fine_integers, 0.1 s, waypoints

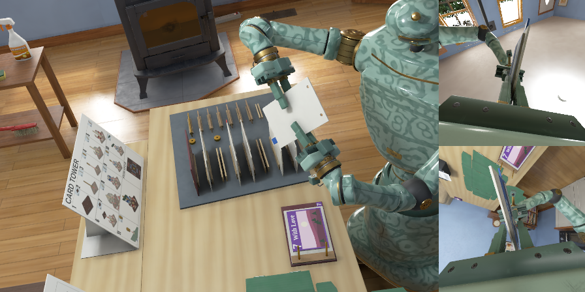R 509 -108 422, 21 74 -64, -94 -2 -34, 24. L 524 -61 375, -14 -89 44, 94 2 35, 6. Base. Camera 1203 674 1257, -37 -64 -67, -77 62 -16
50867,-10841,42206,-17620,14763,4455,2438,52388,-6088,37533,10472,5819,-11823,638,0,0,0

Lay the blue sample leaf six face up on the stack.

50493,-12227,43214,-17594,14918,4475,2438,52359,-6045,37558,10455,5811,-11825,0,1,-2,1
